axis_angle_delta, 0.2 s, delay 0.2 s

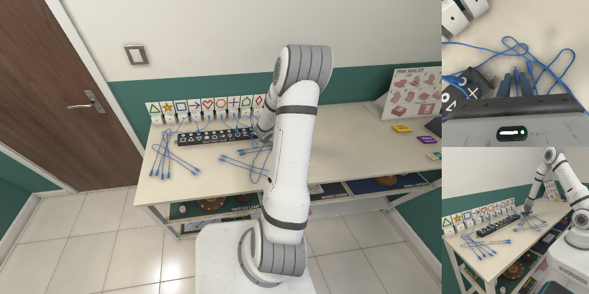R 602 -179 30, 49 -41 -77, -65 -76 0, 19. Base. Camera 1 143 687, 64 -6 -76, -9 -100 0

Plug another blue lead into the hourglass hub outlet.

position: 0.1 -0.1 -1.7; rotation: 0.02 -0.18 0.98 0.5
base: 0.0 0.0 0.0
